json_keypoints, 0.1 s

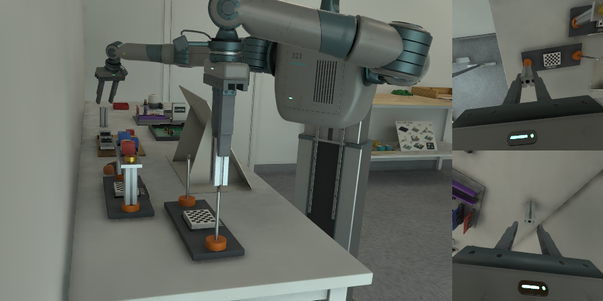R 12 -1088 127, -9 -41 -91, 98 -22 0, 53. L 709 78 225, 0 0 -100, -59 -80 0, 29. Base. Camera 1401 563 427, -80 -55 -24, -57 82 5
{"right": {"points": [22.6, -1038.0, 235.4, -23.9, -1079.7, 126.6, 47.5, -1095.5, 126.8]}, "left": {"points": [709.8, 78.5, 345.0, 694.7, 58.3, 225.1, 723.9, 97.8, 224.9]}, "base": [0.0, 0.0, 0.000]}

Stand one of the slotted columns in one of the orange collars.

{"right": {"points": [22.7, -1038.0, 235.5, -23.8, -1079.7, 126.7, 47.7, -1095.5, 126.8]}, "left": {"points": [709.6, 77.1, 339.0, 703.8, 69.6, 219.0, 715.7, 85.6, 219.1]}, "base": [0.2, 0.1, 0.000]}
